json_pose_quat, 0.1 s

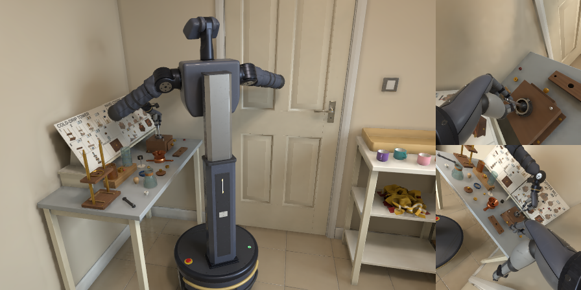R 360 -110 1047, 0 0 -100, 18 98 0, 96, tips 15 -12 123, 21 106 124, 4 106 125, -13 107 122, -28 104 102. L 519 242 930, -2 -1 -100, -70 72 1, 0, tips 16 -36 125, 16 -54 126, 6 -45 63, -10 -43 56, -22 -42 51. Base. Camera -1477 403 1541, 89 -26 -36, -29 -96 -3
{"right": {"position": [0.360, -0.110, 1.047], "rotation": [0.000, 0.089, 0.996, 0.000], "gripper": 0.096, "thumb": [0.015, -0.012, 0.123], "index": [0.021, 0.106, 0.124], "middle": [0.004, 0.106, 0.125], "ring": [-0.013, 0.107, 0.122], "little": [-0.028, 0.104, 0.102]}, "left": {"position": [0.519, 0.242, 0.930], "rotation": [0.010, 0.377, -0.926, 0.001], "gripper": 0.000, "thumb": [0.016, -0.036, 0.125], "index": [0.016, -0.054, 0.126], "middle": [0.006, -0.045, 0.063], "ring": [-0.010, -0.043, 0.056], "little": [-0.022, -0.042, 0.051]}, "base": [0.000, 0.000, 0.000]}

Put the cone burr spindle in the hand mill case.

{"left": {"position": [0.519, 0.242, 0.926], "thumb": [0.017, -0.047, 0.121], "index": [0.018, -0.044, 0.122], "little": [-0.021, -0.041, 0.051]}}
